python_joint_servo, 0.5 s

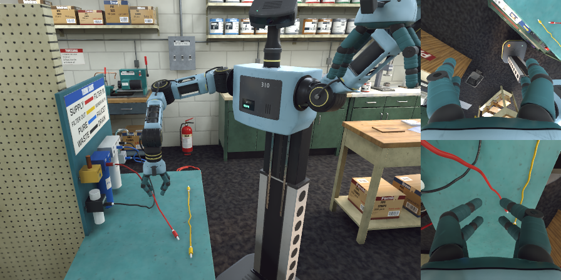R joints 78 43 -102 95 78 -71 -94, 471 -188 168, 0 -1 -100, -86 51 0, 28, tips 19 -22 131, 19 22 131, -19 22 131, -19 -22 131. L joints 8 140 4 79 -42 109 -94, 349 450 658, 0 0 -100, 0 -100 0, 112, tips 19 66 131, 19 -66 131, -19 -66 131, -19 66 131. Torso joints 858. Base. Camera 896 636 724, -61 -71 -36, -76 65 0
right.servo_j([1.362, 0.753, -1.787, 1.662, 1.369, -1.243, -1.639])
right.gripper.move(0.028)
right.move_thumb(0.019, -0.022, 0.131)
right.move_index(0.019, 0.022, 0.131)
right.move_middle(-0.019, 0.022, 0.131)
right.move_ring(-0.019, -0.022, 0.131)
left.servo_j([0.142, 2.440, 0.077, 1.377, -0.726, 1.908, -1.641])
left.gripper.move(0.112)
left.move_thumb(0.019, 0.066, 0.131)
left.move_index(0.019, -0.066, 0.131)
left.move_middle(-0.019, -0.066, 0.131)
left.move_ring(-0.019, 0.066, 0.131)
torso.move(0.858)
base.move(0.000, 0.000, 0.000)

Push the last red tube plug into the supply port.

right.servo_j([1.270, 0.503, -1.860, 1.495, 1.305, -1.131, -1.964])
right.move_middle(-0.019, 0.023, 0.131)
right.move_ring(-0.019, -0.023, 0.131)
left.servo_j([0.144, 2.440, 0.076, 1.379, -0.726, 1.908, -1.640])
